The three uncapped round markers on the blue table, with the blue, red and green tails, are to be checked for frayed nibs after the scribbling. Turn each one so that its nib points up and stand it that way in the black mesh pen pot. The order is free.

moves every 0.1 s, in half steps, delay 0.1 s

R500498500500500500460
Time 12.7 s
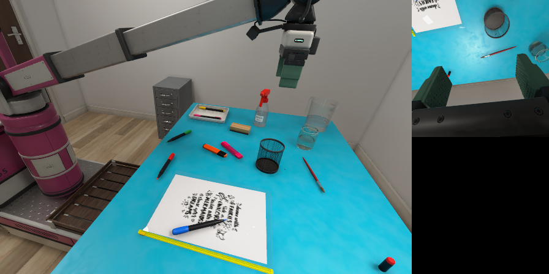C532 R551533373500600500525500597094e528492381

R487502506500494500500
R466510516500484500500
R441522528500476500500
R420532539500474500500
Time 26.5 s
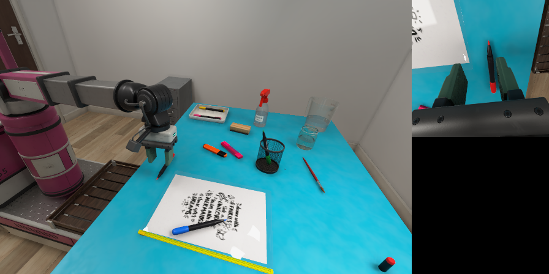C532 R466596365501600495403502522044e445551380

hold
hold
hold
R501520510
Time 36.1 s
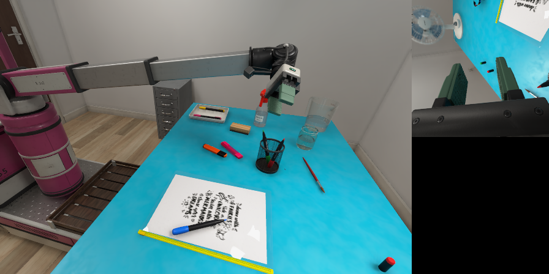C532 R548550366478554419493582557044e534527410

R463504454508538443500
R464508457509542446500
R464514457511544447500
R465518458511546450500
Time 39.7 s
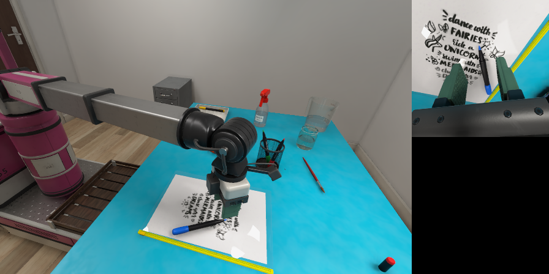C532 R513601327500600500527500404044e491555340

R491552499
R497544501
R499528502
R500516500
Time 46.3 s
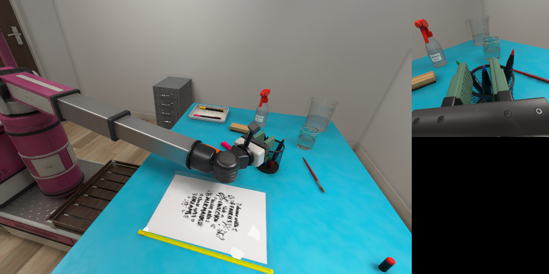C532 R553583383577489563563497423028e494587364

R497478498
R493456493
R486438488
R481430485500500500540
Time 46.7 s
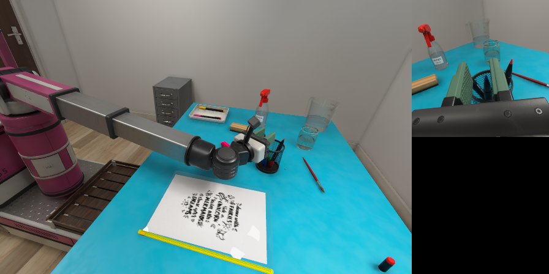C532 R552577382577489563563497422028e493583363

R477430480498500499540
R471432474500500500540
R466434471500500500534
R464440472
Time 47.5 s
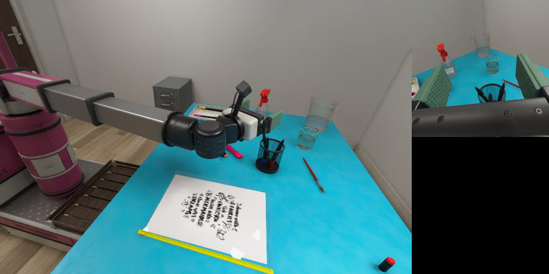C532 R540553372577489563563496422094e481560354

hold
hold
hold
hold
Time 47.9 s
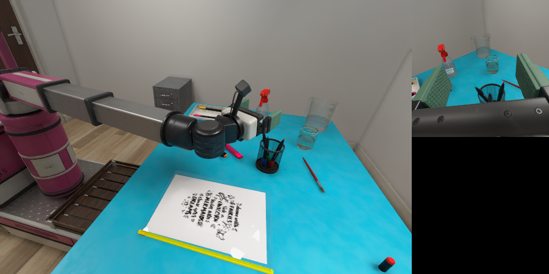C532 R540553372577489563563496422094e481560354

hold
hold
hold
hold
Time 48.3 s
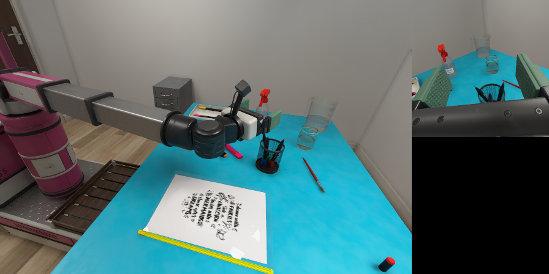C532 R540553372577489563563496422094e481560354

done
